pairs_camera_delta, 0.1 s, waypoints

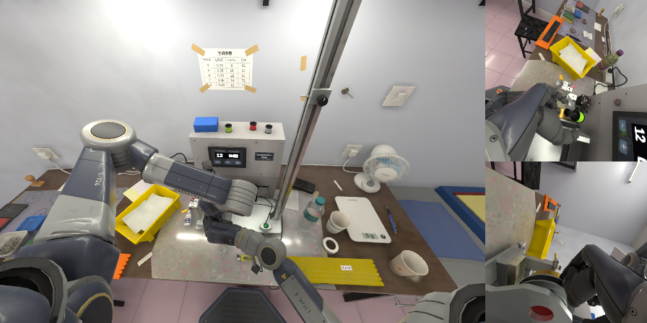R -103 201 574, -37 -35 86, -93 15 -34, 0, tips 21 44 80, 18 43 122, 6 43 75, -10 40 66, -22 39 60. L -98 109 579, 3 -14 99, 80 -59 -11, 40, tips 15 -9 124, 15 -85 125, 7 -44 75, -10 -40 66, -21 -39 60. Base. Head 3 46. Camera 1501, 0 -70 -72

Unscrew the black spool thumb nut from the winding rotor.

R: position x=+5 y=-9 z=+11 rotation rx=-0.2 ry=+0.2 rz=+0.9 thumb thumb_x=+0 thumb_y=+0 thumb_z=-1 index index_x=+2 index_y=-8 index_z=-4 middle middle_x=+0 middle_y=+0 middle_z=+0 ring ring_x=+0 ring_y=+0 ring_z=+0 little little_x=-1 little_y=+1 little_z=+0 | L: position x=-1 y=+0 z=+2 rotation rx=+0.1 ry=+1.0 rz=-3.6 grip=-1 thumb thumb_x=+0 thumb_y=+0 thumb_z=+0 index index_x=+0 index_y=+0 index_z=+0 middle middle_x=+0 middle_y=+1 middle_z=-1 ring ring_x=+1 ring_y=+0 ring_z=+0 little little_x=-1 little_y=+0 little_z=-1 | base forward=+0 left=+0 turn_left=+0.0 | head pan=+1.0 tilt=+0.1
